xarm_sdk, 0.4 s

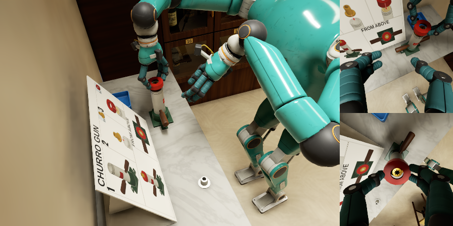R 558 -82 183, -1 -1 -100, -87 -49 1, 47, tips 0 -32 145, 12 32 146, -12 32 146. L 488 63 226, 57 -35 -74, -54 -84 -1, 59, tips 0 39 146, 12 -38 147, -12 -37 146. Base. Camera 733 627 711, -21 -69 -69, -93 37 -9
right.set_servo_cartesian([558.3, -82.3, 183.2, 179.4, -0.3, -60.8])
right.set_gripper_position(317)
right.move_thumb(0.0, -31.9, 144.8)
right.move_index(11.5, 32.4, 146.3)
right.move_middle(-11.5, 31.9, 146.3)
left.set_servo_cartesian([488.1, 63.2, 226.4, -179.3, -42.0, -32.9])
left.set_gripper_position(400)
left.move_thumb(0.0, 38.9, 145.5)
left.move_index(11.5, -37.7, 146.6)
left.move_middle(-11.5, -37.4, 146.3)
base.move(0.0, 0.0, 0.0)

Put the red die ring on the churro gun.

right.set_servo_cartesian([557.7, -81.6, 179.1, 179.4, -0.3, -60.8])
right.set_gripper_position(217)
right.move_thumb(0.0, -2.9, 134.8)
right.move_index(11.5, 8.3, 140.2)
right.move_middle(-11.5, 7.9, 139.3)
left.set_servo_cartesian([488.1, 63.3, 226.5, -179.3, -42.0, -32.9])
left.move_thumb(0.0, 38.8, 145.3)
left.move_index(11.5, -37.9, 146.0)
left.move_middle(-11.5, -37.7, 146.1)
